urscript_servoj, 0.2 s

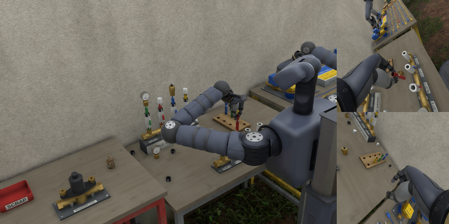R joints 93 81 -73 103 100 -73 -7, 499 -389 254, 0 1 -100, 87 49 0, 17, tips 15 25 125, 15 70 125, 7 43 74, -10 41 66, -22 39 60. L joints 91 38 -73 120 92 -67 10, 411 7 228, 2 -2 -100, -27 96 -2, 3, tips 15 -34 124, 16 -59 125, 7 -45 63, -10 -43 56, -22 -42 51. Torso joints 593. Base. Camera -756 1034 1173, 75 -42 -50, -53 -85 -8
servoj([1.6312, 1.4191, -1.2793, 1.7953, 1.7444, -1.2656, -0.1200]) # right
rq_move(210) # right
set_thumb([0.015, 0.025, 0.125]) # right
set_index([0.015, 0.070, 0.125]) # right
set_middle([0.007, 0.043, 0.074]) # right
set_ring([-0.010, 0.041, 0.066]) # right
set_little([-0.022, 0.039, 0.060]) # right
servoj([1.5797, 0.6556, -1.2819, 2.1007, 1.6052, -1.1645, 0.1774]) # left
rq_move(248) # left
set_thumb([0.015, -0.034, 0.124]) # left
set_index([0.016, -0.059, 0.125]) # left
set_middle([0.007, -0.045, 0.063]) # left
set_ring([-0.010, -0.043, 0.056]) # left
set_little([-0.022, -0.042, 0.051]) # left
set_torso([0.593])
set_base([0.000, 0.000, 0.0000])

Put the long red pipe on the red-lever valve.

servoj([1.6309, 1.4183, -1.2797, 1.7939, 1.7435, -1.2654, -0.1208]) # right
set_thumb([0.015, 0.024, 0.125]) # right
set_ring([-0.010, 0.041, 0.065]) # right
set_little([-0.021, 0.039, 0.059]) # right
servoj([1.5884, 0.7119, -1.2515, 2.1529, 1.6504, -1.1866, 0.1783]) # left
rq_move(255) # left
set_thumb([0.017, -0.046, 0.121]) # left
set_index([0.018, -0.048, 0.122]) # left
set_ring([-0.010, -0.044, 0.056]) # left
set_little([-0.021, -0.041, 0.051]) # left
set_base([0.000, 0.000, 0.0004])
